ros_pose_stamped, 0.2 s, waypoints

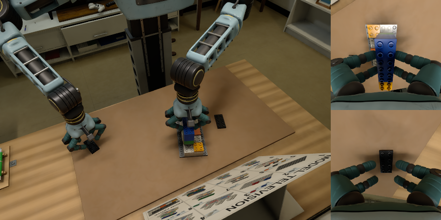R 370 -406 35, 0 0 -100, 33 -94 0, 34, tips 19 -25 109, 19 25 109, -19 25 109, -19 -24 109. L 498 -86 99, 3 1 -100, -35 -94 -2, 26, tips 19 20 107, 19 -22 108, -19 -22 107, -19 21 107. Base. Camera 879 -294 682, -62 22 -75, 39 92 -5
right_pose: {position: {x: 0.3704, y: -0.4062, z: 0.0354}, orientation: {x: 0.986, y: 0.169, z: -0.001, w: 0.000}}
right_gripper: {position: 0.0335}
right_thumb: {thumb_x: 0.0186, thumb_y: -0.0248, thumb_z: 0.1090}
right_index: {index_x: 0.0186, index_y: 0.0250, index_z: 0.1094}
right_middle: {middle_x: -0.0186, middle_y: 0.0249, middle_z: 0.1091}
right_ring: {ring_x: -0.0186, ring_y: -0.0240, ring_z: 0.1088}
left_pose: {position: {x: 0.4979, y: -0.0862, z: 0.0994}, orientation: {x: -0.984, y: 0.176, z: -0.013, w: 0.010}}
left_gripper: {position: 0.0261}
left_thumb: {thumb_x: 0.0186, thumb_y: 0.0205, thumb_z: 0.1074}
left_index: {index_x: 0.0186, index_y: -0.0218, index_z: 0.1080}
left_middle: {middle_x: -0.0186, middle_y: -0.0217, middle_z: 0.1071}
left_ring: {ring_x: -0.0186, ring_y: 0.0210, ring_z: 0.1067}
base: {forward: 0.0000, left: 0.0000, turn_left: 0.000}

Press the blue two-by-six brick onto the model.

right_pose: {position: {x: 0.3706, y: -0.4064, z: 0.0349}, orientation: {x: 0.986, y: 0.168, z: -0.002, w: 0.000}}
right_gripper: {position: 0.0340}
right_index: {index_x: 0.0186, index_y: 0.0250, index_z: 0.1098}
right_middle: {middle_x: -0.0186, middle_y: 0.0233, middle_z: 0.1083}
right_ring: {ring_x: -0.0186, ring_y: -0.0241, ring_z: 0.1087}
left_pose: {position: {x: 0.5003, y: -0.0869, z: 0.1052}, orientation: {x: -0.984, y: 0.176, z: -0.007, w: 0.009}}
left_gripper: {position: 0.0360}
left_thumb: {thumb_x: 0.0186, thumb_y: 0.0266, thumb_z: 0.1106}
left_index: {index_x: 0.0186, index_y: -0.0275, index_z: 0.1113}
left_middle: {middle_x: -0.0186, middle_y: -0.0273, middle_z: 0.1114}
left_ring: {ring_x: -0.0186, ring_y: 0.0267, ring_z: 0.1111}
base: {forward: 0.0001, left: -0.0001, turn_left: 0.000}
